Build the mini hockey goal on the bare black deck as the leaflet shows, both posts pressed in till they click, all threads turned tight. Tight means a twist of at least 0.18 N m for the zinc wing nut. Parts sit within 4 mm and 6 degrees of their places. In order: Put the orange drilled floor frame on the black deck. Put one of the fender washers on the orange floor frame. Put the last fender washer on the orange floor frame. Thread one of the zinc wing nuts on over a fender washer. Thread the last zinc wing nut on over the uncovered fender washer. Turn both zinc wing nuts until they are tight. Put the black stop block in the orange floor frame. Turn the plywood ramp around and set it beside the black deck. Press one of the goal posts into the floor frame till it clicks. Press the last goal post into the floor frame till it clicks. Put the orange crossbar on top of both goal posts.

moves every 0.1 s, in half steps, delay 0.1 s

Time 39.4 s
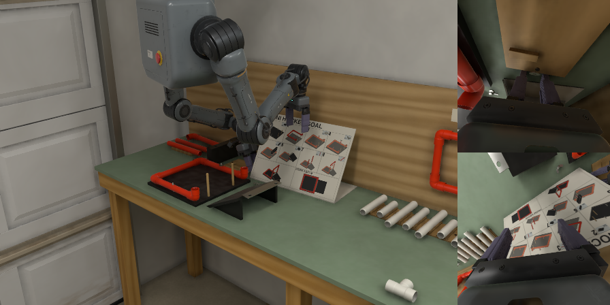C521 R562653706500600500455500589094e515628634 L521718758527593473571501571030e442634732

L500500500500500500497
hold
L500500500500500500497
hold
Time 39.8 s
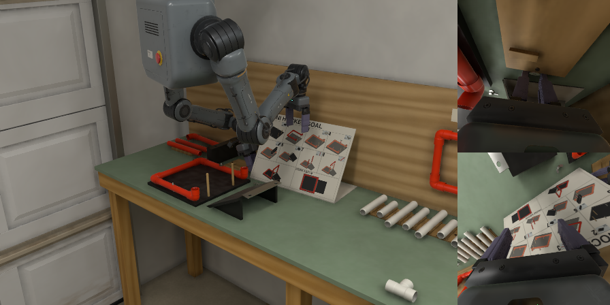C521 R562653706500600500455500589094e515628634 L521718758527593473571501571024e442634732

L499500502500500500497
hold
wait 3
L500492500
L499484502e502502490
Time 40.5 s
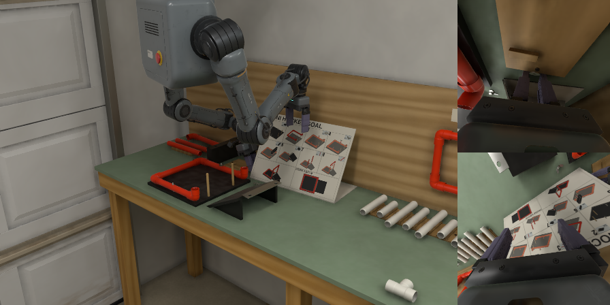C521 R562653706500600500455500589094e515628634 L521718758527592473571501571022e442634733

L498480505
L498482510
L496488527
L496496542
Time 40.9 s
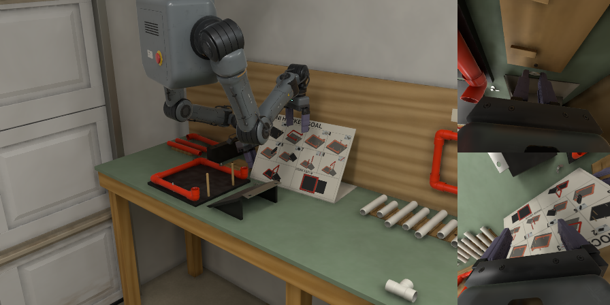C521 R562653706500600500455500589094e515628635 L520714759527593473570500571022e443634732

L495500548
L493500545
L495504531
L496510518
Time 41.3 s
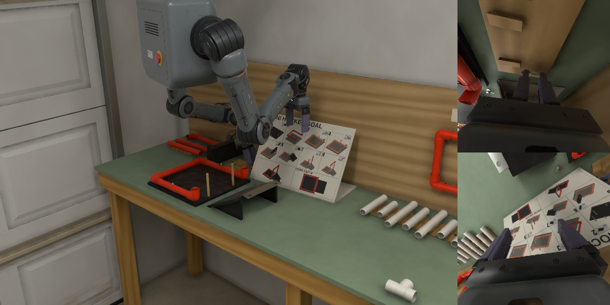C521 R562653706500600500455500589094e515628635 L519714770527592473571500571022e445633739

L499512506
L501510503
L500506500
hold
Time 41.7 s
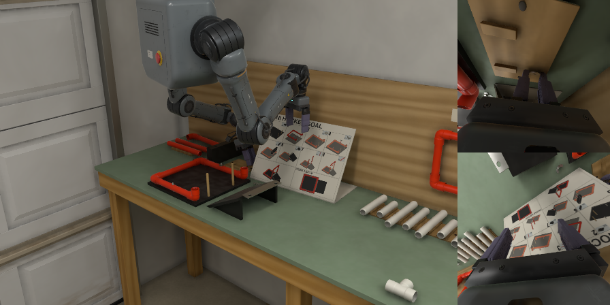C521 R562653706500600500455500589094e515628634 L519716771527592473571501571022e445632741

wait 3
L499502497
hold
hold
L499502497500500500512
hold
hold
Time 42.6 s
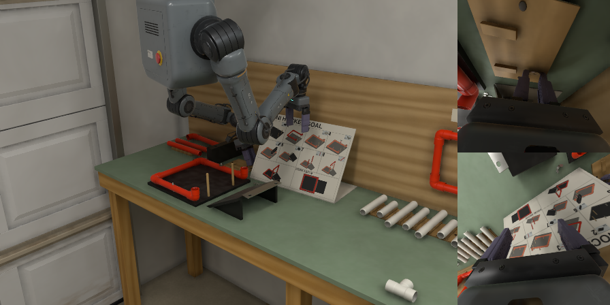C521 R562653706500600500455500589094e515628635 L519716771527592473570500571022e445632741

hold
hold
hold
L500496500
L500488500
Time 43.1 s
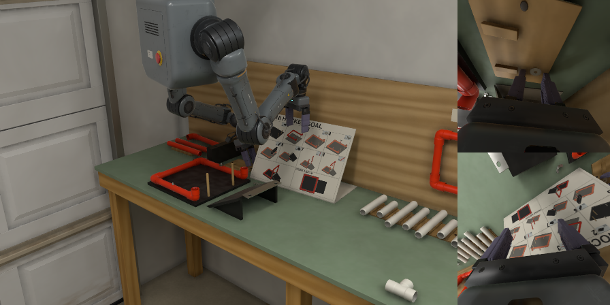C521 R562653706500600500455500589094e515628635 L519716771527593473571500571034e445632741

L499484502505500504500
L498488504512500512500
L498494505518500519500
L495494506523500522500
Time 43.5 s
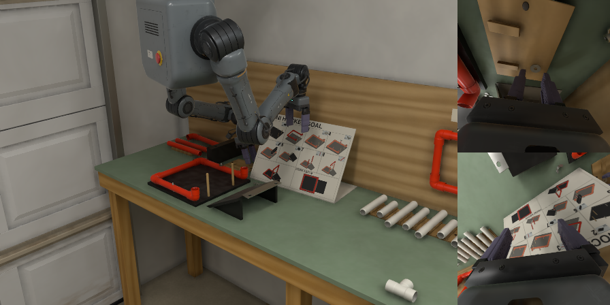C521 R562653706500600500455500589094e515628635 L518714771521595479571500571034e444632739

L494492508525500522500
L493492506523500522500
L496492505518500517500
L497496501510500511500
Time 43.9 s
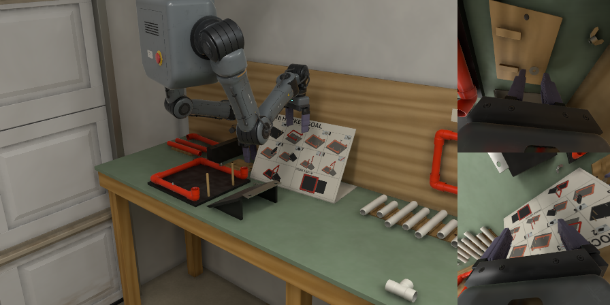C521 R562653706500600500455500589094e515628635 L517712773505600496571500571034e443633739

L499498502506500507500
hold
hold
hold
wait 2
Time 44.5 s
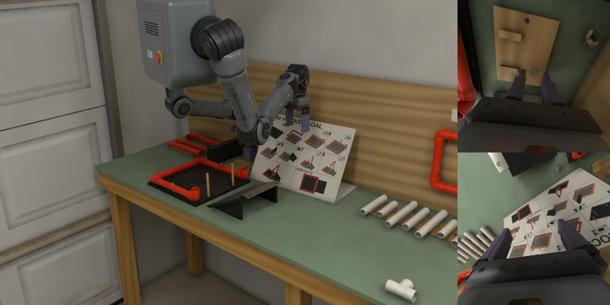C521 R562653706500600500455500589094e515628635 L517712773500600500571500571034e443632740

L500508500
L500516500
L499520502
L500524500
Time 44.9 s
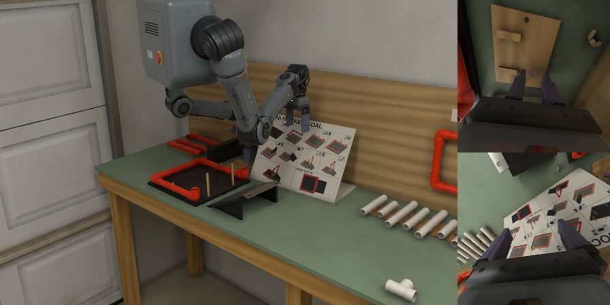C521 R562653706500600500455500589094e515628635 L517714773500600500571500571034e443632741

L500520500
L499512502
L500506500
hold
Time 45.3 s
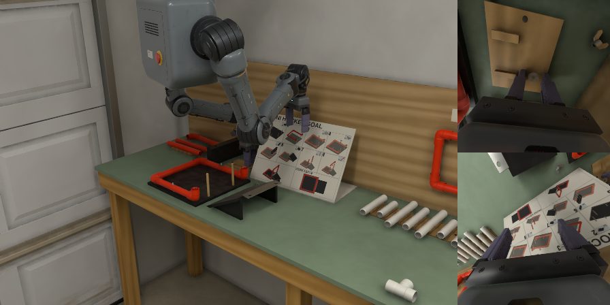C521 R562653706500600500455500589094e515628634 L517718773500600500571500571034e443631743

hold
L500500500500500500497
hold
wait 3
L500500500500500500497
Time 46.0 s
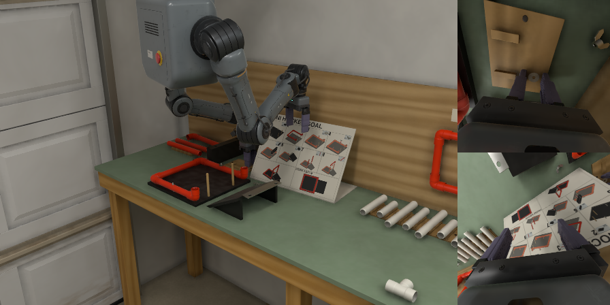C521 R562653706500600500455500589094e515628635 L517718773500600500571500571031e443631743

hold
L500500500500500500497
hold
L500500500500500500497
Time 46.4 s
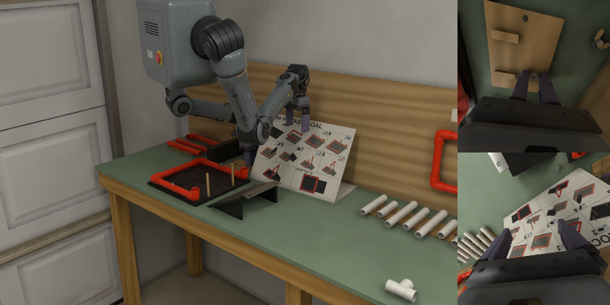C521 R562653706500600500455500589094e515628635 L517718773500600500571500571025e443631743

hold
L500500500500500500497
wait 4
L500490500
L500476500
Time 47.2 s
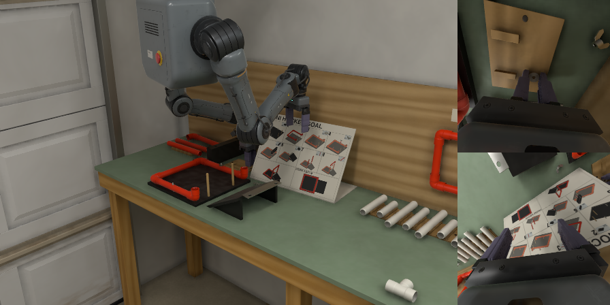C521 R562653706500600500455500589094e515628635 L517718773500600500571500571022e443631743

L500462500
L500452500
L500460500e505508469
L500474500
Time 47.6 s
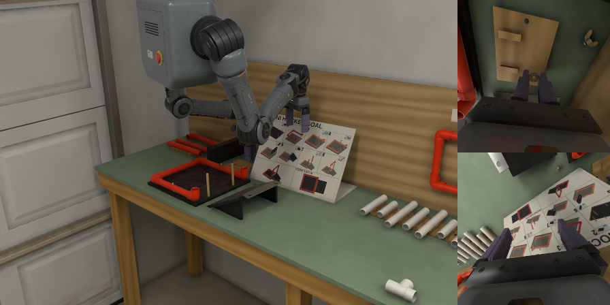C521 R562653706500600500455500589094e515628635 L517710773500600500571500571022e443632740

L498486499
hold
hold
hold
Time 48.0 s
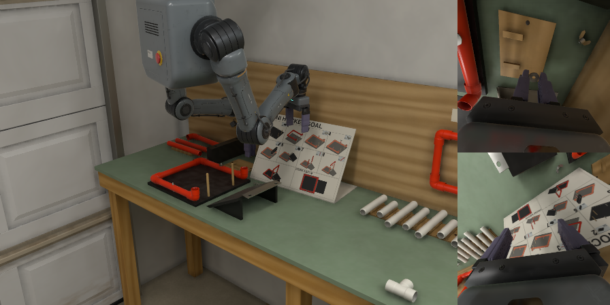C521 R562653706500600500455500589094e515628635 L517706773500600499571500571022e444633736

hold
hold
L498488499
L491474496502498501500
L477458483504494502500
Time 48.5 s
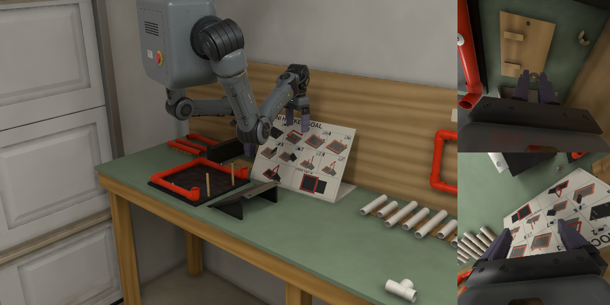C521 R562653706500600500455500589094e515628635 L516704773500600500571500571022e444633735

L459448470504490502500
L434454452505484502500
L415468437507480503500
L407482424506480501500
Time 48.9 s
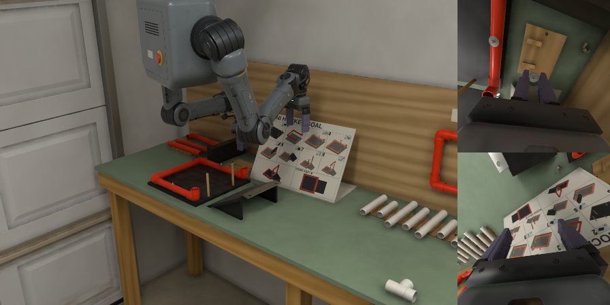C521 R562653706500600500455500589094e515628635 L505694765499600504563498577022e441636718

L410490422503480499500
L412496418500478500500
L416498415498478499500
L416500415497476497500
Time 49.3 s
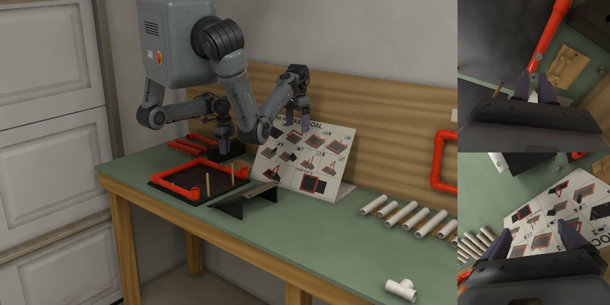C521 R562653706500600500454500589094e515628635 L488692750499600506552496585022e420633702

L417500416495476498500
L427502425495476498500
L440502435495478498500
L456502458494484499500
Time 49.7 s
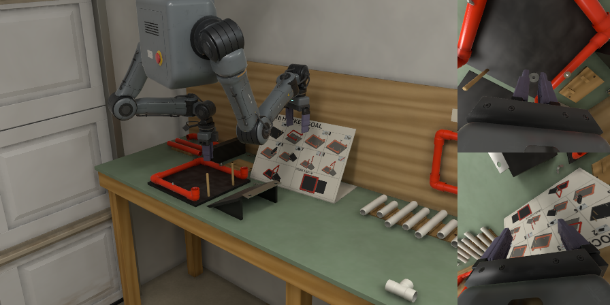C521 R562653706500600500454500589094e515628635 L470692731500600503535497594022e392622705

L475502473494490499500
L489502486
hold
L499500502500500500500
